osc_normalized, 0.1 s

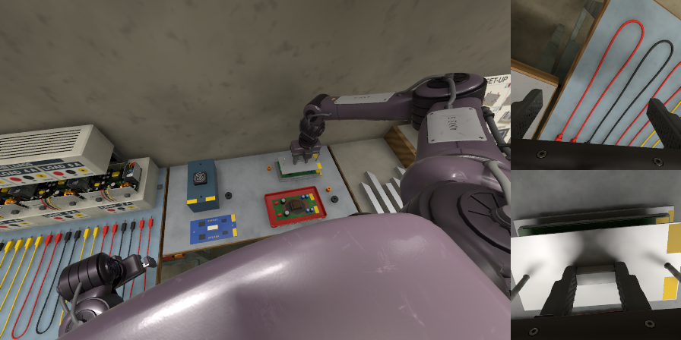R 470 -394 72, 0 0 -100, -24 -97 0, 39. L 278 289 132, 10 15 -98, -18 97 13, 110. Base. Camera 117 -29 745, 49 -21 -85, -39 -92 0

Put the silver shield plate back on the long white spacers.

[0.000, 0.000, 0.000, 0.000, 0.000, 0.000, 0.03, 0.000, 0.000, 0.000, 0.000, 0.000, 0.000, -1.00, 0.000, 0.000, 0.000]
